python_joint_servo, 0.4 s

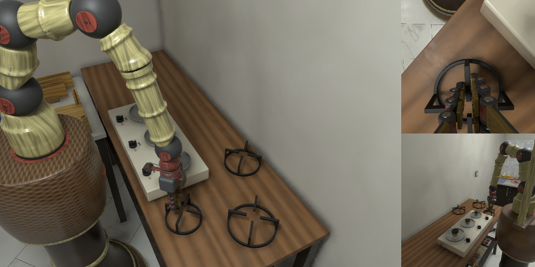R joints 26 20 49 98 0 13 6, 426 -192 73, 0 0 -100, 54 84 0, 8. Torso joints 410. Base. Camera 339 -890 1008, 20 73 -66, 96 -27 -1
arm.servo_j([0.455, 0.347, 0.849, 1.710, 0.008, 0.236, 0.106])
arm.gripper.move(0.008)
torso.move(0.410)
base.move(0.000, 0.000, 0.000)

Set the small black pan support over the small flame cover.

arm.servo_j([0.454, 0.302, 0.833, 1.740, 0.008, 0.265, 0.109])
arm.gripper.move(0.000)
